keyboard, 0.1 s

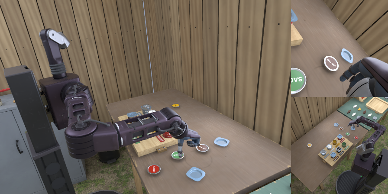R 106 472 614, -1 100 1, 79 0 62, 48, tips 12 -2 104, 12 80 105, 5 37 62, -8 34 55, -18 33 50. Base. Camera 1374, -4 36 93, 99 12 0

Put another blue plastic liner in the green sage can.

> d4 f11 s14 q1
